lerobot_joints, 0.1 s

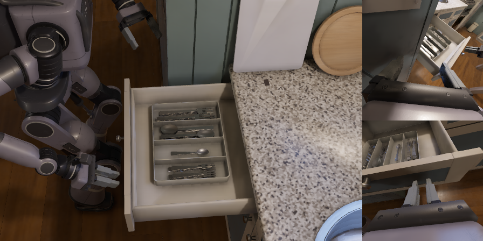R joints 79 142 -131 130 -149 -6 28, 205 -481 824, 81 -1 -59, 0 -100 1, 21. L joints 45 33 -66 143 28 -68 -133, 324 -18 947, 46 -73 -51, -79 -60 14, 94. Torso joints 334. Camera 348 -1100 1935, 5 59 -80, 100 -8 1
{"right_j1.pos": 79.3, "right_j2.pos": 141.8, "right_j3.pos": -131.1, "right_j4.pos": 130.1, "right_j5.pos": -149.5, "right_j6.pos": -5.8, "right_j7.pos": 28.1, "right_grip.pos": 22, "left_j1.pos": 45.0, "left_j2.pos": 32.8, "left_j3.pos": -66.3, "left_j4.pos": 143.3, "left_j5.pos": 27.7, "left_j6.pos": -67.6, "left_j7.pos": -133.5, "left_grip.pos": 100, "t1.pos": 333.8}

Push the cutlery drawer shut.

{"right_j1.pos": 80.6, "right_j2.pos": 140.6, "right_j3.pos": -130.5, "right_j4.pos": 130.3, "right_j5.pos": -148.7, "right_j6.pos": -3.6, "right_j7.pos": 28.3, "right_grip.pos": 22, "left_j1.pos": 45.1, "left_j2.pos": 32.8, "left_j3.pos": -66.3, "left_j4.pos": 143.3, "left_j5.pos": 27.7, "left_j6.pos": -67.6, "left_j7.pos": -133.5, "left_grip.pos": 100, "t1.pos": 333.8}
